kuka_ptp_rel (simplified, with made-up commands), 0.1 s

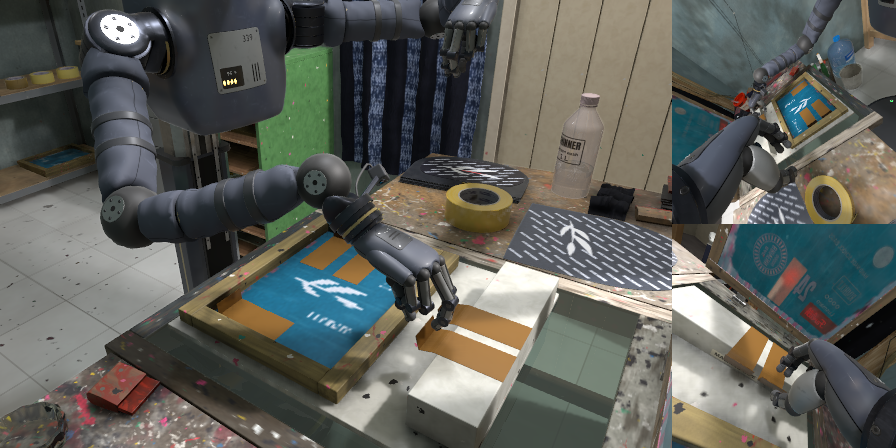R joints 46 25 -38 84 23 -61 26, 705 -164 102, 25 3 -97, 96 14 25, 28, tips 15 26 125, 24 68 125, 6 68 126, -10 40 66, -21 39 60. L joints 85 59 -57 98 116 -90 -38, 477 243 329, 0 0 -100, -13 99 0, 28, tips 15 -25 124, 24 -68 125, 6 -68 125, -10 -40 66, -21 -39 59. Torso joints 707. Base. Camera 999 -634 538, -61 63 -48, 72 69 -1

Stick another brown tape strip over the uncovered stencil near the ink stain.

R: PTP_REL {A1 0.06, A2 0.02, A3 -0.59, A4 -0.80, A5 0.00, A6 0.93, A7 0.24}
R: GRIP(26.5)
R: SET_thumb({thumb_x 0.8, thumb_y 2.3, thumb_z -0.1})
R: SET_index({index_x 0.6, index_y -2.1, index_z -0.5})
R: SET_middle({middle_x 0.0, middle_y -2.6, middle_z 0.0})
L: PTP_REL {A1 -0.15, A2 0.06, A3 -0.04, A4 0.11, A5 -0.06, A6 0.14, A7 -0.05}
L: GRIP(28.1)
SET_torso({t1 1.3})
